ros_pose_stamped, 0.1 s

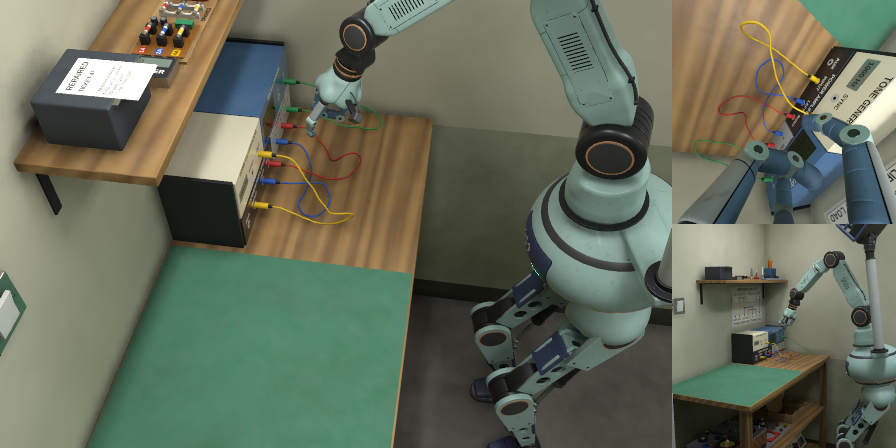R 481 -230 223, 34 -9 -94, 90 -25 35, 46, tips 0 28 103, 28 16 147, -28 16 146. Base. Camera 537 906 1211, -4 -66 -75, -100 9 -2
pose: {position: {x: 0.4808, y: -0.2301, z: 0.2229}, orientation: {x: 0.783, y: 0.597, z: 0.111, w: 0.139}}
gripper: {position: 0.0456}
thumb: {thumb_x: 0.0000, thumb_y: 0.0282, thumb_z: 0.1026}
index: {index_x: 0.0277, index_y: 0.0157, index_z: 0.1469}
middle: {middle_x: -0.0284, middle_y: 0.0158, middle_z: 0.1462}
base: {forward: 0.0000, left: 0.0000, turn_left: 0.000}

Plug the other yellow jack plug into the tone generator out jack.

finished: true
